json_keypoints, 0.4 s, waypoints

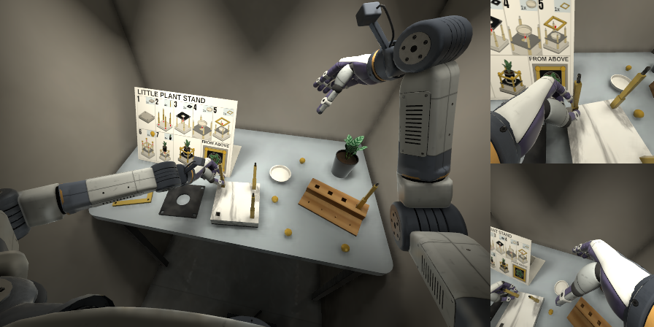R 620 -81 1212, 0 53 -85, 100 0 0, 96, tips 15 -12 123, 21 106 124, 4 106 125, -13 107 122, -28 104 102. L 546 184 897, 11 -61 -79, -98 -20 1, 4, tips 15 -33 124, 16 -58 125, 6 -44 67, -9 -40 59, -20 -38 57. Base. Camera 127 15 1480, 65 13 -75, 19 -98 0
{"right": {"points": [620.0, -144.7, 1313.3, 562.0, -81.0, 1211.6, 678.0, -81.0, 1211.7], "thumb": [14.9, -12.0, 123.1], "index": [21.1, 105.7, 124.2], "middle": [4.0, 106.3, 125.3], "ring": [-12.5, 106.7, 121.6], "little": [-28.1, 104.4, 102.2]}, "left": {"points": [532.5, 256.4, 991.4, 534.2, 181.2, 897.1, 557.5, 185.9, 896.8], "thumb": [15.0, -32.5, 124.0], "index": [16.0, -58.4, 125.3], "middle": [6.3, -44.1, 66.9], "ring": [-9.4, -40.4, 59.3], "little": [-20.5, -37.9, 57.3]}, "base": [0.0, 0.0, 0.000]}

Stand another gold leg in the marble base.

{"right": {"points": [619.5, -144.7, 1313.2, 561.6, -81.0, 1211.4, 677.6, -81.0, 1211.5]}, "left": {"points": [532.6, 256.5, 992.2, 526.0, 179.8, 898.0, 565.9, 187.8, 897.5], "thumb": [15.0, -22.2, 124.0], "index": [15.2, -70.6, 125.2], "middle": [6.3, -44.1, 68.9], "ring": [-9.4, -40.5, 63.1], "little": [-19.3, -38.7, 57.3]}, "base": [-0.9, 0.0, 0.000]}
